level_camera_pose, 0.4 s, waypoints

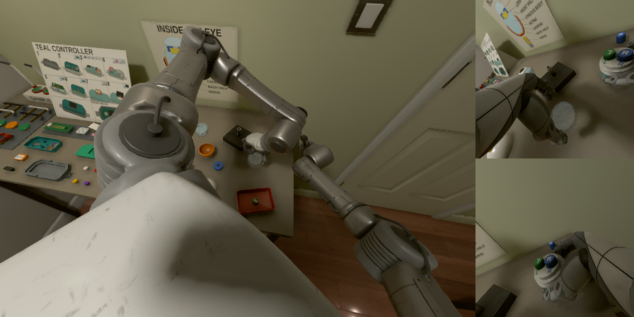R 197 598 565, -75 47 46, 52 0 85, 65, tips 11 6 134, 26 87 135, 7 88 135, -11 47 60. L 74 573 432, 0 100 0, 63 0 -77, 79, tips 11 -3 134, 25 -98 135, 7 -99 136, -11 -43 71. Base. Head 50 54. Camera 625, 0 81 58, 100 0 0
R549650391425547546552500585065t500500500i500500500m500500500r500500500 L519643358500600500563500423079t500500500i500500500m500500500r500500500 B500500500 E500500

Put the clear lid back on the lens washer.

R549650391425547546552500585050t501518500i499492500m499491499 L519649358500600500563500423074t500497500i500503500m500504500
